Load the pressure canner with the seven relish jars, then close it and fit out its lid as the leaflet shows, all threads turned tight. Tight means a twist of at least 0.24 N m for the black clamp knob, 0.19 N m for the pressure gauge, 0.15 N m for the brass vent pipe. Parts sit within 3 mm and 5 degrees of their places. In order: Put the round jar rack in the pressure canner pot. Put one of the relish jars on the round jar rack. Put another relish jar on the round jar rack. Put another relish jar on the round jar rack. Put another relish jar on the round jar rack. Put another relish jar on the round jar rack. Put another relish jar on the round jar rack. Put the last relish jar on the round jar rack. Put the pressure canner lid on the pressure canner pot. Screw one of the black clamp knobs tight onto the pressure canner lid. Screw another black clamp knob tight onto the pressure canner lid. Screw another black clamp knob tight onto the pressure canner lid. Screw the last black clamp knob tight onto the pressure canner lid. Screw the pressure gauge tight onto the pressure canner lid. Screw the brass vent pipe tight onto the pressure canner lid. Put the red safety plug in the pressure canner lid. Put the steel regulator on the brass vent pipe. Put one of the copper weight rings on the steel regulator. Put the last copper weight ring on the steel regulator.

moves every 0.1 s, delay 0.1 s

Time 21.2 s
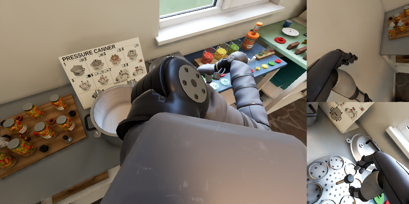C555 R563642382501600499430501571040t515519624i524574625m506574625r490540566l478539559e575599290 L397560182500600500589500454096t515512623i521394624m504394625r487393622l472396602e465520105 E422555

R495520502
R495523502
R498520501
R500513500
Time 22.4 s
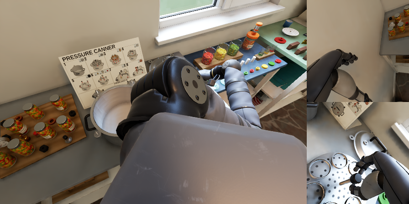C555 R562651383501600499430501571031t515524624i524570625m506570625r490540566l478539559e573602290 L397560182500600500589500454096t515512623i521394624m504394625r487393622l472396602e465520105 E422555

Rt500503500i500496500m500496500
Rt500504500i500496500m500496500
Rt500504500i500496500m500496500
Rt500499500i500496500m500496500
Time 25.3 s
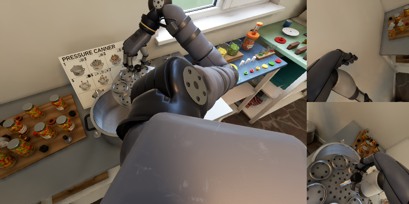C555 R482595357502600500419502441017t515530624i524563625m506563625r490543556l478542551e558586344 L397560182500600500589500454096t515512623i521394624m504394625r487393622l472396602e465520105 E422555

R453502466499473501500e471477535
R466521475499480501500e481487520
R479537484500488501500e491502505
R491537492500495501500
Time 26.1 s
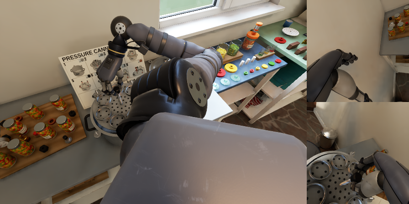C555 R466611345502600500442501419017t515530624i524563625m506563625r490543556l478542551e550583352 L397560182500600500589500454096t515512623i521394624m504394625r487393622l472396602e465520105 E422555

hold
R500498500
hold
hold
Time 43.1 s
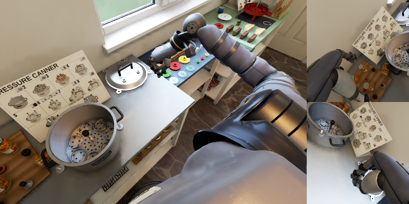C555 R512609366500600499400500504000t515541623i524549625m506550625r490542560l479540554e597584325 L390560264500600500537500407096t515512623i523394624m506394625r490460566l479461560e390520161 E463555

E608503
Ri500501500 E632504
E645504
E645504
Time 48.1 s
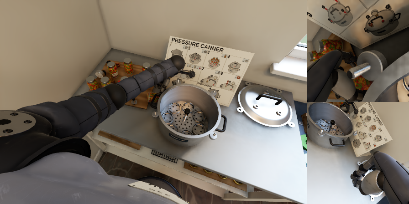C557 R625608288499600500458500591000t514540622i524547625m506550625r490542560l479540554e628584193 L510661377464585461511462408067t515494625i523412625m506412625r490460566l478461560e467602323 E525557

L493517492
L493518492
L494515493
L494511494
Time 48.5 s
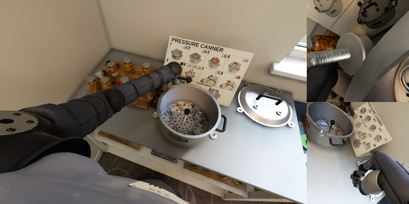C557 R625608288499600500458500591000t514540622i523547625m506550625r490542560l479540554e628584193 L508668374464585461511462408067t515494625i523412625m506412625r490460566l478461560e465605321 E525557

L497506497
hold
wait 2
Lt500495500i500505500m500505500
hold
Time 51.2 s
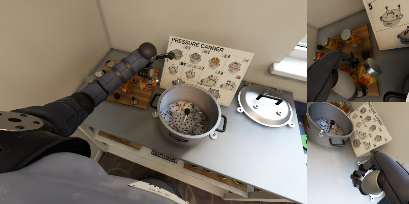C557 R625608287499600500458500591000t514540622i524547625m506550625r490542560l479540554e628584192 L495643377505596471518471406049t515485624i524421625m506421625r490458556l478459551e439606318 E525557

L482500477509490479500
L482501477510490479500e456510453
L482501477510491479500
L482502476510492480500
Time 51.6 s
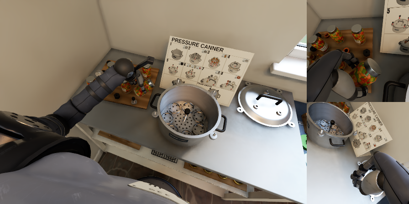C557 R625608287499600500458500591000t514540622i524548625m506550625r490542560l479540554e628584193 L489643368538592489524478405049t515485624i524421625m506421625r490457556l478459551e420613300 E525557

L483502476511492480500
L483503476511492479500
Rt501503499 L483503476511492479500
L483503476512493480500
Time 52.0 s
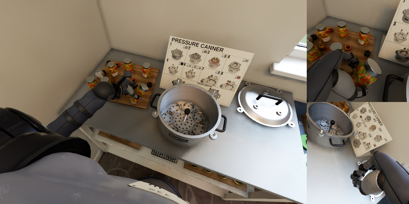C557 R625608288499600500458500591000t514540622i524548625m506550625r490542560l479540554e628584193 L482644359564577508530485406049t514485624i524421625m506421625r490457556l478459551e407614275 E525557

L484503477513493480500
Rt501503500 L484504477513494480500
L484504477513494480500
L484506478513495480500t504472494
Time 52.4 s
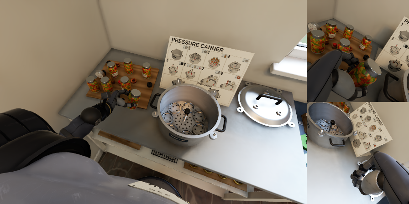C557 R625608288499600500458500591000t514541623i524548625m506550625r490542560l479540554e628584193 L475645349582549529536494407049t514485624i524422625m506421625r490457556l478459551e405611243 E525557

L485512479513495481500
L488520483511496485500
L493531489507498490500
L497533495504499495500
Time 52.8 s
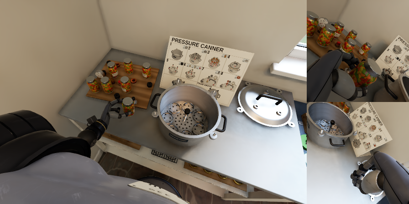C557 R625608288499600500458500591000t514541623i524548625m506550625r490542560l479540554e628584193 L471651342588526539541499409049t515486624i524422625m506421625r490457556l478459551e406609236 E525557

L499528499
L500517500500500499500
hold
L500500500
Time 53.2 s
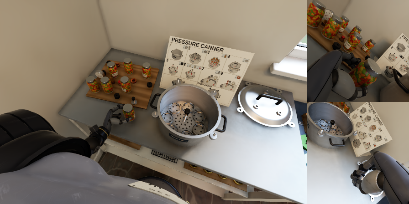C557 R625608287499600500458500591000t514541623i524548625m506550625r490542560l479540554e628584192 L470661341589522540541500409049t515486624i524422625m506421625r490457556l478459551e407612239 E525557

hold
hold
hold
L500504500
L500508500
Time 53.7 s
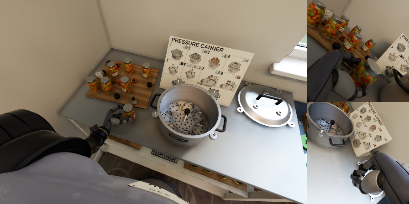C557 R625608288499600500458500591000t514541623i524548625m506550625r490542560l479540554e628584193 L470662341589523540541499409049t515486624i524422625m506421625r490457556l478459551e408612239 E525557

L500510500
L499510500t504472494i498515498
L499508500
L500505500
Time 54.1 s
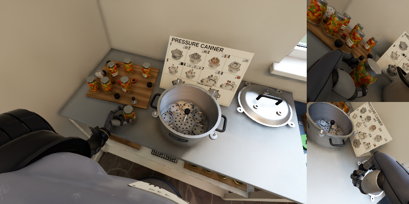C557 R625608288499600500458500591000t514541623i524548625m506550625r490542560l479540554e628584193 L470666342589522540541499409049t515486624i523421626m506421625r490457556l478459551e409614241 E525557

L500503499499500500500
hold
hold
hold
Lt502478496i499512498m500511498
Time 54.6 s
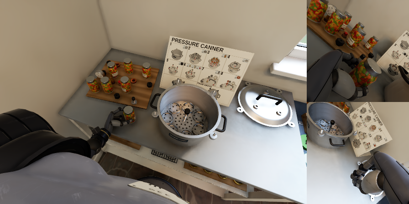C557 R625608288499600500458500591000t514541623i524549625m506550625r490542560l479540554e628584193 L470667341589523540541499409049t516486624i523422626m506421625r490457556l478459551e409614242 E525557

Lt500493499i500504499m500504499
Lt500501500i500499500m500499500
Lt500502500i500498500m500498500
Lt501502500i500496500m500496500
Lt501503500i500495500m500496500
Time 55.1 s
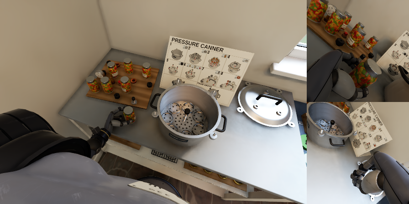C557 R625608288499600500458500591000t514541623i524549625m506550625r490542560l479540554e628584193 L470667341589523540541499409053t515489624i523420625m506420625r490457556l478459551e409614241 E525557

Lt500510500i500490500m500490500r500502504l500500503
Lt500508500m500492500l500501503
Lt499505500i501495500r500502507l501502506
Ri499499500 Lr500500504
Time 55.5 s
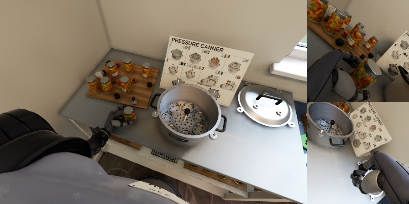C557 R625608288499600500458500591000t514541623i524549625m506550625r490542560l479540554e628584193 L470667341589523540541499409071t515497625i523411625m506411625r490459559l478459553e409614241 E525557

L500499500t500499500r500500502l500500503
Rt500502499 L498495500499500503500t500499500r500500502l500500502
L495490498497500507500l500500502
L493483497495502512500r500500502
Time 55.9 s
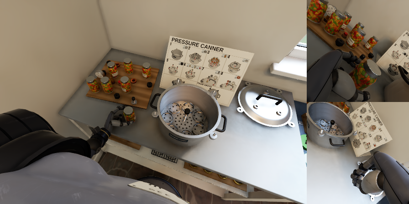C557 R625608288499600500458500591000t514541623i523549625m506550625r490542560l479540554e628584193 L469666341588526539541499409072t515497624i524410626m506410625r490459563l478461558e408612239 E525557

L493477497494505516500r500500502
L495477499494512519500m501500500
L498480501494517521500r500501501
L500482503495520522500
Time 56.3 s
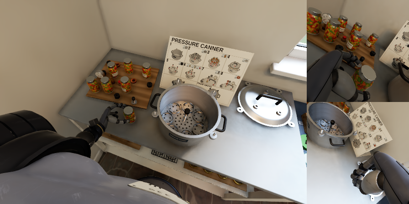C557 R625608288499600500458500591000t514541623i523549625m506550625r490542560l479540554e627584193 L467658340583550526530500405072t515497624i524410626m506410625r490459566l478461559e395602243 E525557

L501482504496520522500
L502482502498520522500e465454559
L503482501499520522500e473452561
L504486501501520522500e483455560
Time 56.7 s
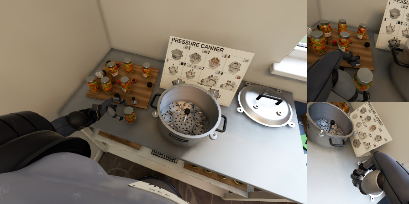C557 R625608288499600500458500591000t514541623i523549625m506550625r490542560l479540554e628584193 L467651340566575501501500400072t515497624i524410626m507410625r490460566l478461559e380584266 E525557

L506489503503521522500e493460558
L508493504505521521500
L509495504506521521500
L509497503507521520500
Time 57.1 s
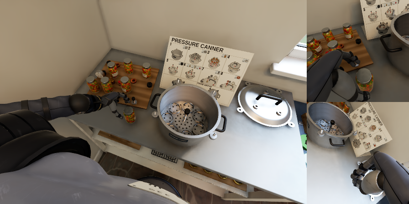C557 R625608288499600500458500591000t514541623i523549625m506550625r490542560l479540554e628584193 L468648340541591490475501403072t515497624i524410626m507410625r490460566l478461559e379573284 E525557

L509497502508521519500
L509498501509519517500
L508498500509516514500
L505499500507511509500
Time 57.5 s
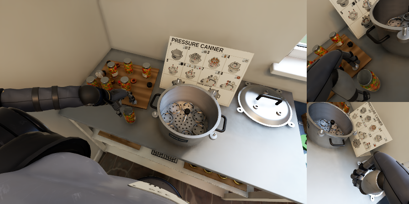C557 R625609288499600500458500591000t514541623i523549625m506550625r490542560l479540554e627584193 L471648342511599493447500415072t515497624i524410626m507410625r490460566l478461559e382573294 E525557

L503499501504507506500
L502499501502504503500
hold
hold
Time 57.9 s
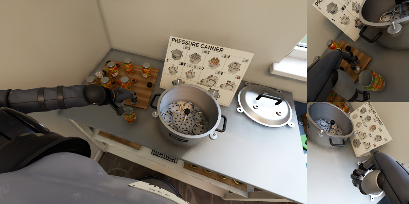C557 R625608288499600500458500591000t514541623i523549625m506550625r490542560l479540554e628584193 L472647342500600500437500422072t515497624i524410626m507410625r490460566l478461559e384576295 E525557

hold
L500508500t500495500i500504500m500505500
L500516499
L500519499t500495500i500505500m500505500
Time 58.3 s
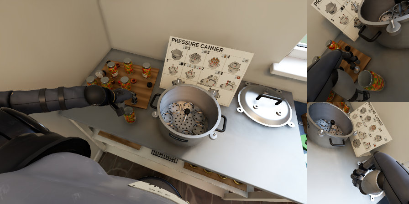C557 R625608288499600500458500591000t514541623i523549625m506550625r490542560l479540554e628584193 L472649342500600500437500422068t515495624i524412626m507412625r490460566l478461559e384577295 E525557

L500516500t500499500i499500500m500501500
L500510500t500493500i500503500m500504500r500500499
Lt500498500m500502500r500499500
Lt500492500i500505500m500505500r500500499
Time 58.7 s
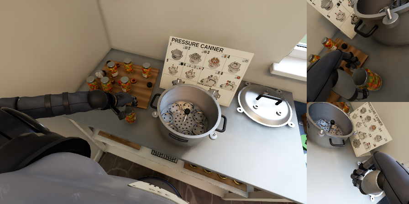C557 R625608288499600500458500591000t514541623i523549625m506550625r490542560l479540554e628584193 L472655342500600500437500422058t515489625i524415626m507416625r490460566l478461559e386582293 E525557

Lt500501500i500501500m500499500r500500501
Lt500498500i500503500m500504500
Lt500496500i500505500m500505500
Lt500496500
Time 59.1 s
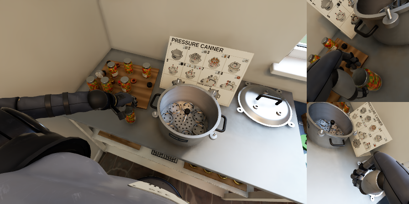C557 R625608288499600500458500591000t514541623i523549625m506550625r490542560l479540554e628584193 L472655342500600500437500422050t515486625i524420626m507421625r490460566l478461559e386582293 E525557

Lt500496500i500505500m500505500
Lt500496500i500505500m500505500
Lt500496500i500505500m500505500
Lt500501500i500505500m499500500
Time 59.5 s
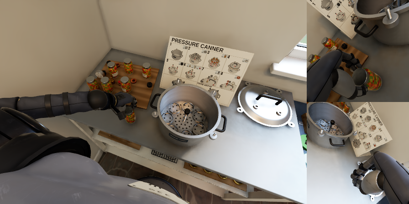C557 R625608288499600500458500591000t514541623i523549625m506550625r490542560l479540554e628584193 L472655342500600500437500422042t515483625i524425626m507425625r490460566l478461559e386582293 E525557

Lt500495499i500503499m500503499r500500499
Lt501483497i499507499m500508498r500500497l501500498
Lt502472493i499512497m500512496
L500499499t502471492i498514497m499513496r500500497l501500497
L501493500500501500500t502470492i498515497m499515496r500500497
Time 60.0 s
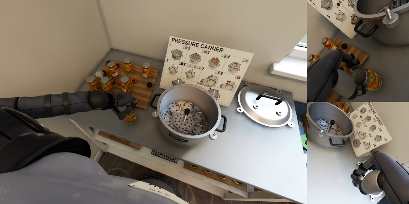C557 R625608288499600500458500591000t514541623i523549625m506550625r490542560l479540554e628584193 L472655342500600500437500422039t515481624i524427625m506427625r490460563l479461557e386582293 E525557

L503486500500504500500t502471492r500500497l500500498
L508478500500510500500m500515495r500500497l500500498
L512473498500515500500r500500497l500499498
L517466498500520500500
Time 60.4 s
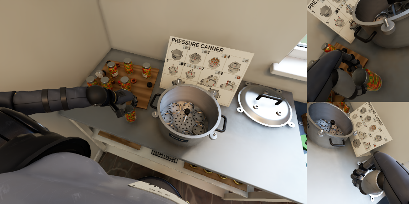C557 R625608288499600500458500591000t514541623i523549625m506550625r490542560l479540554e628584193 L474649342500600500430500429038t515481624i524428626m506427625r490460560l479460555e385578296 E525557

L520460498500524500500r500499497l500499498
L523454498500528499500
L525452498500531499500
L526450497500532500500r499499499l500499498
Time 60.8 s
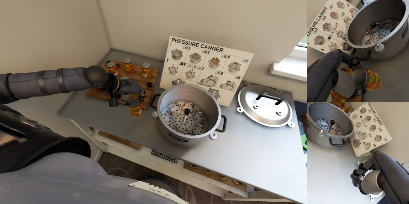C557 R625608288499600500458500591000t514541623i523549625m506550625r490542560l479540554e628584193 L483632341500600500409500459038t515481624i524428626m506427625r491459557l479459552e386571303 E525557

L526450497499532500500
L524453497499530499500
L522458497500527499500r500498499
L518465497500522500500
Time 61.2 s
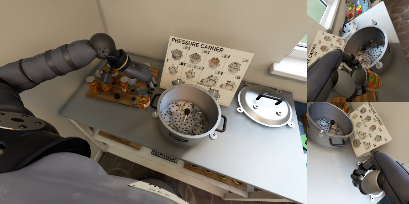C557 R625608288499600500458500591000t514541623i523549625m506550625r490542560l479540554e628584193 L494610339500600500400500507038t515481624i524428626m506427625r490458556l478458551e398577315 E525557

L514472498500517500500
L510480498500512500500
L506487499500508500500
L503494499
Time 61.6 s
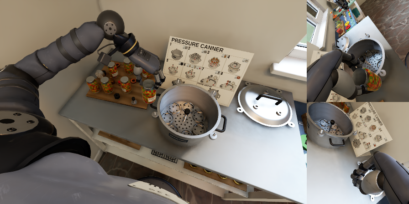C557 R625609288499600500458500591000t514541623i523549625m506550625r490542560l479540554e627584193 L499601339500600500404500527038t515481624i524428626m506427625r490457556l478458551e407579322 E525557

hold
hold
hold
B500500495
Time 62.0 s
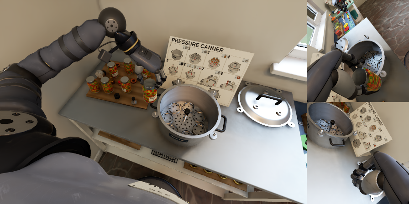C557 R625608288499600500458500591000t514541623i523549625m506550625r490542560l479540554e628584193 L499600339500600500404500527038t515481624i524428626m506427625r490457556l478458551e407579323 E525557

B500500482
B500500466
R501500498 L502498499 B500500460
B500500469
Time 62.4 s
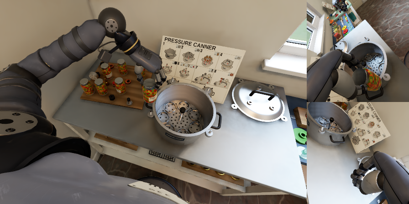C557 R625608287500600499458500591000t514541623i523549625m506550625r490542560l479540554e629584194 L499600339500600500404500527038t515481624i524428626m506427625r490457556l478458551e406579321 E525557

R501500499
L497500500
hold
L497499501
